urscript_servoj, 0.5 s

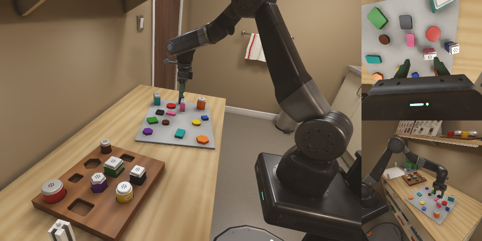R joints 33 50 63 0 67 -38, 535 -389 120, 0 1 -100, 9 -100 -1, 63. Torso joints 499. Camera 384 537 497, 13 -86 -50, -98 -20 8
servoj([0.5807, 0.8764, 1.0981, 0.0028, 1.1730, -0.6671])
rq_move(109)
set_torso([0.499])

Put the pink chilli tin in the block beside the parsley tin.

servoj([0.6265, 0.9290, 1.0639, 0.0021, 1.1465, -0.7268])
